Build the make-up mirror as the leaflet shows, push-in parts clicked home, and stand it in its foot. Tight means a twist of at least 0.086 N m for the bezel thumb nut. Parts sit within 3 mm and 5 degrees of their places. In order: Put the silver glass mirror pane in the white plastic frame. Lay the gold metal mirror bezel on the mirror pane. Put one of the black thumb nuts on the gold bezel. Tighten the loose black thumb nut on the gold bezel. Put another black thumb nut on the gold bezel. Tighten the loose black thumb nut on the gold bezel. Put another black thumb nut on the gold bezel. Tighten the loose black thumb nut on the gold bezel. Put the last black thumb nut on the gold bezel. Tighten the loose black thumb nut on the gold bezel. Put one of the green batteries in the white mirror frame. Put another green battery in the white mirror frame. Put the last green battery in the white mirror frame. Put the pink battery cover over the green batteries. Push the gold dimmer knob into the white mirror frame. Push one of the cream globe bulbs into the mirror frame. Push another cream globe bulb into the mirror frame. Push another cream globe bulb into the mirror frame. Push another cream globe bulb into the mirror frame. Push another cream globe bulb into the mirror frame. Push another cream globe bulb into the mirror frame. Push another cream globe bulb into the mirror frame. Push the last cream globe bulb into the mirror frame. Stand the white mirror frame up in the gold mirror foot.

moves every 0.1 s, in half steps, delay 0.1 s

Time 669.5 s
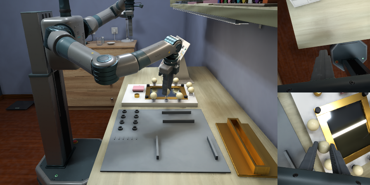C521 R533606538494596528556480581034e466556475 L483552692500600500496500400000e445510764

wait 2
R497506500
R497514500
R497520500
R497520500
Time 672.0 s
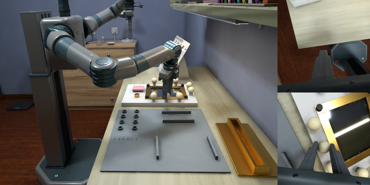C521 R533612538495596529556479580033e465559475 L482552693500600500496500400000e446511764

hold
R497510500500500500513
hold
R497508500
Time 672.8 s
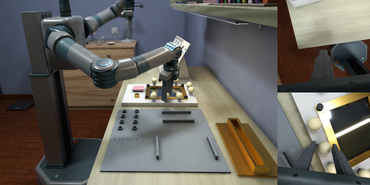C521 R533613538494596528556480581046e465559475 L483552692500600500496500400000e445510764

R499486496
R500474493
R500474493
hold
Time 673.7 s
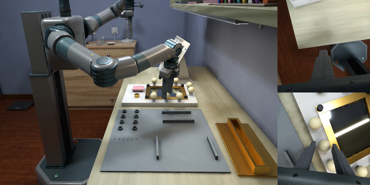C521 R533610537494596528556480580046e465558474 L483552692500600500496500400000e445510764

R498430501
R498432501
R498452501
hold
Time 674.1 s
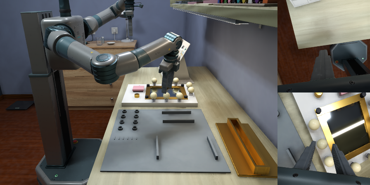C521 R533601537494596528556480580046e466554474 L483552692500600500496500400000e445510764

R497490500
hold
hold
hold
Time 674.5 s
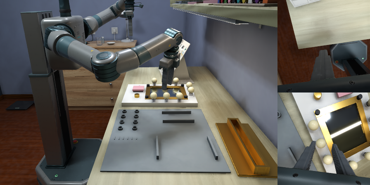C521 R533598537494596528556480580046e467553475 L483552692500600500496500400000e445510764

B500498500
B502491500
B504480501
B506468501
R500502490 B507458501
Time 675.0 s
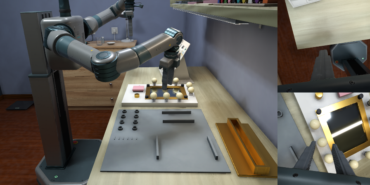C521 R534597535494596528556480581046e467553471 L483552690500600499496499400000e446510761

B509450501
B510444501
B511439501
B512435502
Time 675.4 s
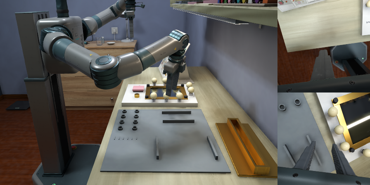C521 R537598514494596528556480581046e470553451 L486552669500600500496500400000e448510741

B512432502
B512432502
B512434501
B511437501
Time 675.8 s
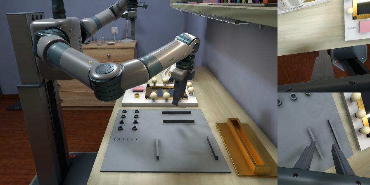C521 R541598486494596528555480581046e475553423 L489552641500600500497500400000e451511713

B510441501
B509448501
B508457501
B506466501
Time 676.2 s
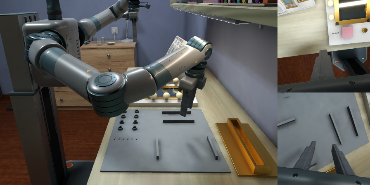C521 R545598461494596528555479581046e479553398 L492552616500600500497500400000e454510688

B505476501
B503486500
hold
hold
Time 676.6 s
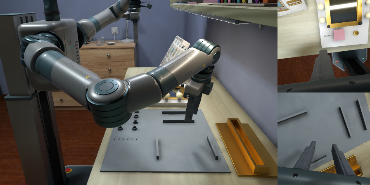C521 R547598450494596528555479581046e481553387 L494552605500600500497500400000e456511677

hold
hold
hold
hold
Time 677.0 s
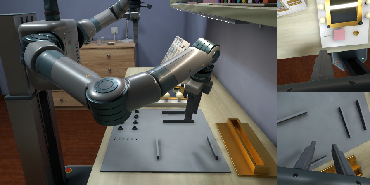C521 R547598451494596528555480581046e481553387 L494552606500600500497500400000e456510677

hold
hold
R493498520496476495540 L509510498503476498540
R489498543491450492540 L522522496506450495540
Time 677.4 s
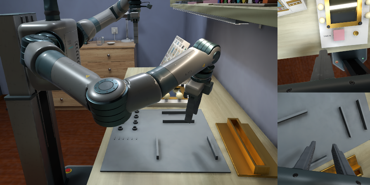C521 R547598451494596528555480581046e481553387 L494552605500600500497500400000e456510677

R485498573487414485540 L539542496511416492540
R481498596484388482540 L551554495514390489540e544492475
R479496613483370477540e570472578 L556562496516372488540e555488464
R478496618484362475540e565462579 L558564494517362490533e564486455
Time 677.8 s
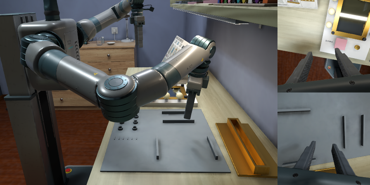C521 R545598460491598519518482597046e488552394 L500558604502600506535505407079e460510674

R479494620490360470540e556466573 L557566493520360493500e574490448
R480496624497360470526e547484567 L556566491523358498500e582492439
R481496626503360470500e540496565 L554566490522360503500e581500438
R481496629507360470500e535504561 L552566486522360506500e576506439
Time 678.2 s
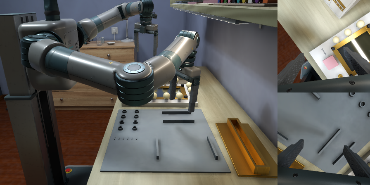C521 R542598480497600507442493581113e497547406 L509569604496598517591510460112e472508667

R480496631515360474500e530512557 L549566486519360509500
R475496635522360479500 L550566483517360513500
R474496636527360483500 L549566479513360515500
R471494636529358486500 L551566475509360518500
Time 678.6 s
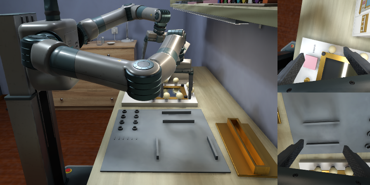C521 R539597502504599514401502514113e503548416 L518580602475595517591516539112e483510657

R470494634531360492500 L553564474504362519500e532540479
R466492632532360499500 L554560472501368519500
R462494630531362505500 L548550477501390514500
R463492622530368507500 L536538481501418512500
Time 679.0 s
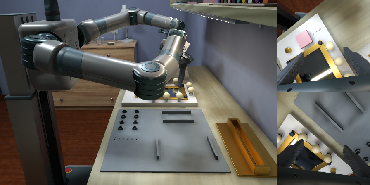C521 R534597524490595529421510440113e507552429 L527591598459591494534521591112e488516654

R466492599526388508500 L522520489499450506500
R473494572520416507500
R482496540512450503500
hold
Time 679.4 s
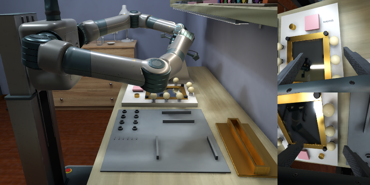C521 R529596542466590528474519406113e512555450 L532596596459589479497522597112e489520655

hold
R499498498502498499500
hold
hold
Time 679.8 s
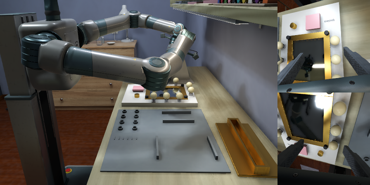C521 R528596544462589527484522404113e512555454 L532596595459589478497523597112e488520655

hold
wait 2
L496498495
hold
hold
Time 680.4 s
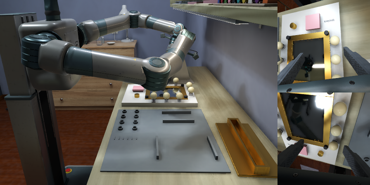C521 R528596544463589527484522404113e512555454 L532596595459589478497523597112e488520655

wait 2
R496502498 L498502497
R496514498e501512502 L499514498e507518492
R498528497e501526502 L499528498e507532492
R499536498e502534503 L497534500e505540494
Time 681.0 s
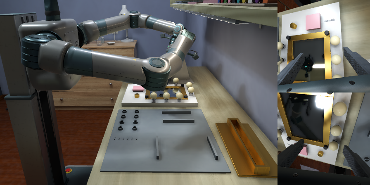C521 R528596544463589527484522404113e512555454 L532597595459589478497523597112e488521655

R499526498e501528504 L497524500e505530494
Le506518495
hold
L498498497
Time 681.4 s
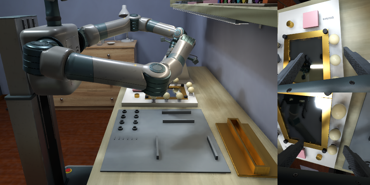C521 R528601544462589527484522404113e512560453 L532601595459589478497523597112e488525655

hold
hold
hold
R500516500 L497516500
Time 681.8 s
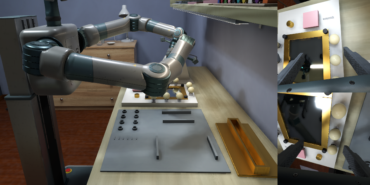C521 R528601544463589527484522404113e512560453 L532602595459589478497523597112e488525655

R500534500 L496534501501500502500
R501550502 L497550502
R501556502 L498554501
R498554501 L499552498
